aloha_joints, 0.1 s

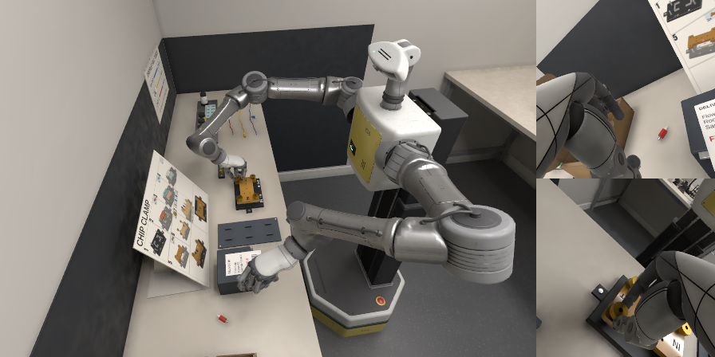R joints 90 35 -102 63 -53 99 29, 587 -117 52, 0 1 -100, -99 -17 0, 3, tips 17 39 132, 17 68 134, 7 48 68, -11 47 60. L joints 113 95 -122 128 -144 58 -82, 566 420 142, 32 11 -94, -89 -32 -33, 34, tips 14 -16 125, 16 -86 127, 7 -47 80, -11 -43 71. Torso joints 728. Base. Camera 572 818 891, -9 -73 -67, -99 14 -2
[1.975, 1.662, -2.128, 2.241, -2.516, 1.013, -1.430, 0.33, 0.014, -0.016, 0.125, 0.016, -0.086, 0.127, 0.007, -0.047, 0.080, -0.011, -0.043, 0.071, 1.573, 0.613, -1.778, 1.101, -0.924, 1.735, 0.503, 0.03, 0.017, 0.039, 0.132, 0.017, 0.068, 0.134, 0.007, 0.048, 0.068, -0.011, 0.047, 0.060, 0.728, 0.000, 0.000, 0.000]

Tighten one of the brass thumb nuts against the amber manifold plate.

[1.976, 1.661, -2.128, 2.243, -2.516, 1.016, -1.429, 0.33, 0.013, -0.015, 0.125, 0.016, -0.085, 0.126, 0.007, -0.047, 0.080, -0.011, -0.043, 0.070, 1.573, 0.622, -1.778, 1.110, -0.925, 1.735, 0.509, 0.00, 0.018, 0.054, 0.127, 0.019, 0.052, 0.129, 0.007, 0.048, 0.068, -0.011, 0.046, 0.060, 0.728, 0.000, 0.000, 0.000]
